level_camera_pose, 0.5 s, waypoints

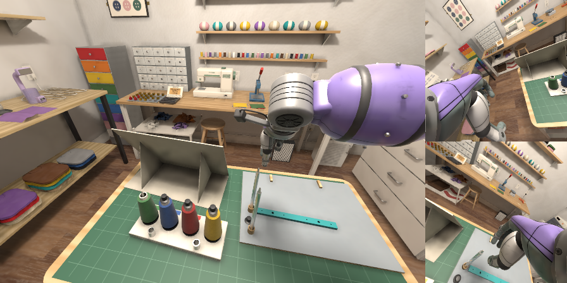R 147 291 375, 0 100 0, 33 0 95, 26, tips 15 26 125, 24 67 125, 6 67 125, -10 40 66. L -471 118 140, 0 100 0, 20 0 -98, 40, tips 15 -9 116, 15 -84 116, 7 -43 74, -10 -40 66. Base. Camera 559, 0 54 84, 100 0 0
R537573344500600500533500595026t500500500i500500500m500500500r500500500 L382529285500600500520500402040t500500500i500500500m500500500r500500500 B500500500

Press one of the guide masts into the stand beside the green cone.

R538580346500600500532500595026m500499500 L382529285500600500520500402039t500500499r500500499
